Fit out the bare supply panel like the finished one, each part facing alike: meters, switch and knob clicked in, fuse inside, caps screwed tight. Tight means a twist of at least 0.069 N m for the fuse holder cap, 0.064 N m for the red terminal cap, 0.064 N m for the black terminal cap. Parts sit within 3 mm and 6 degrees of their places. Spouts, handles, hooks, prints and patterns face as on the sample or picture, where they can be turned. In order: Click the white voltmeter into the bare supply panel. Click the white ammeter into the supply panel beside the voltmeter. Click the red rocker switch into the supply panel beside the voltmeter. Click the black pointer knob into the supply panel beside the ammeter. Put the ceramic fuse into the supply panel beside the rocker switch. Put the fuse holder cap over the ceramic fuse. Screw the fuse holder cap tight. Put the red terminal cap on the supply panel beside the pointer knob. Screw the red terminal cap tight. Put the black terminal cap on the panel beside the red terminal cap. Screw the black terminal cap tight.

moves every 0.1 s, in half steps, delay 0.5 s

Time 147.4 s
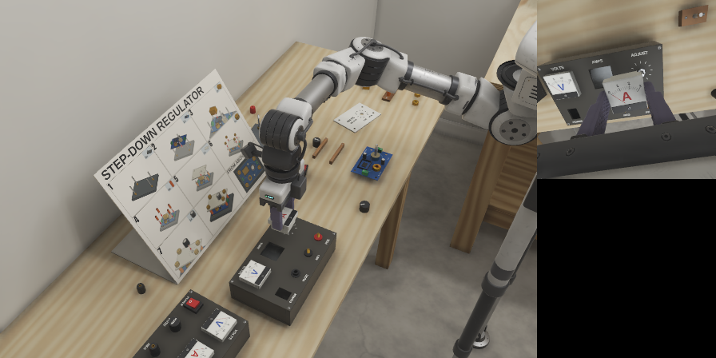C544 R498701422501600500547500589047e547656493

hold
hold
hold
R500504500
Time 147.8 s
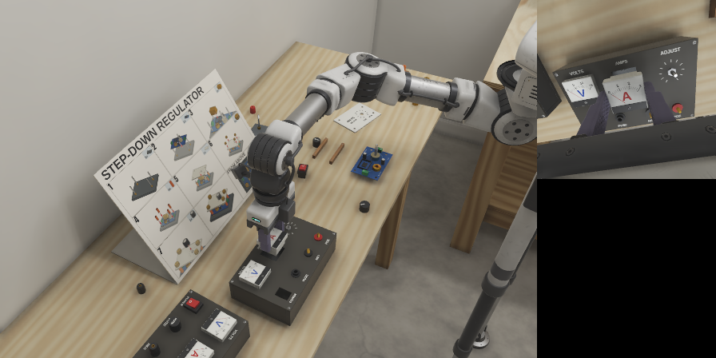C544 R494709416500600500550500587047e546659489

R500506500
R500510500
R500512500
R500512500
R500512500
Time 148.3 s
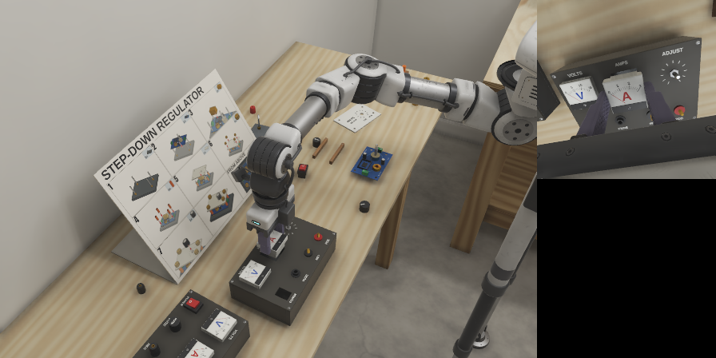C544 R494709416500600500550500587047e546659489

R500512500
R500512500
R500512500
R500512500
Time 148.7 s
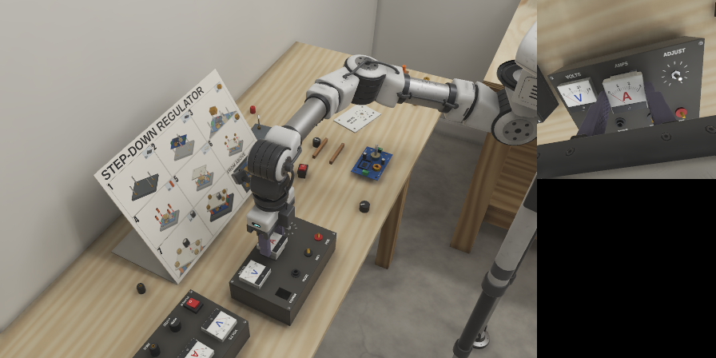C544 R494711416500600500550500587047e545660489

R500510500
R500510500
R500512500
R500512500
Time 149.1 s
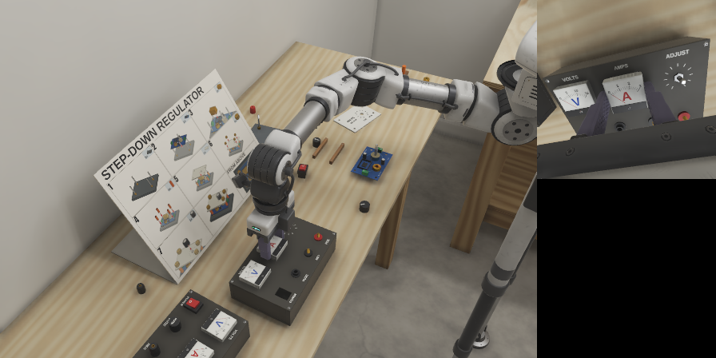C544 R494714416500600500550500587047e545662490

R500518500
R500502500500500500500
hold
hold
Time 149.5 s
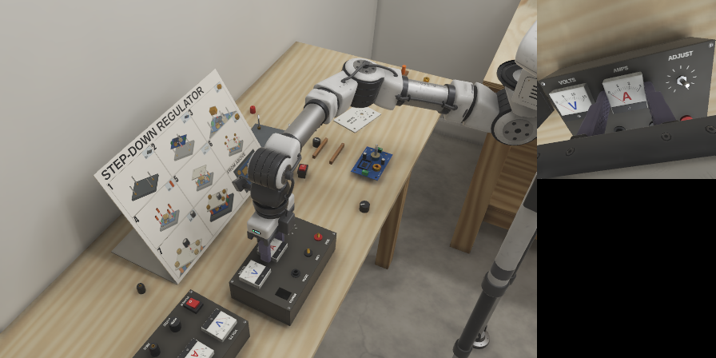C544 R494715416500600500550500587047e545663490

hold
hold
hold
R500508500
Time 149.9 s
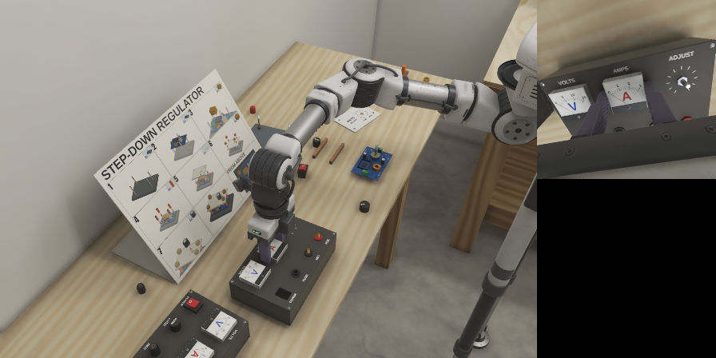C544 R494716416500600500550500587047e545663490

R502516500
R502524500
R502530500
R502532500
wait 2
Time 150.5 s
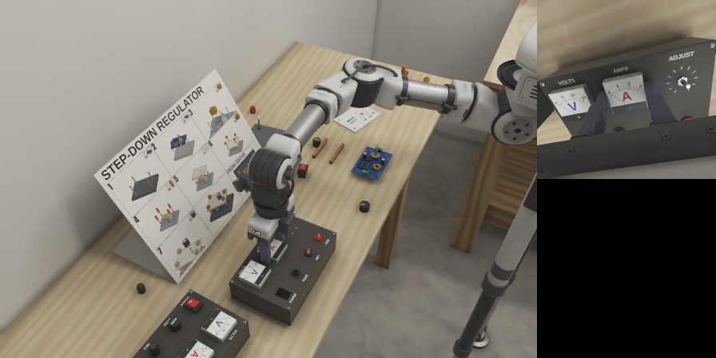C544 R494716416500600500550501587047e545663490

R502518502
R502506502500500500510
R502502500
hold
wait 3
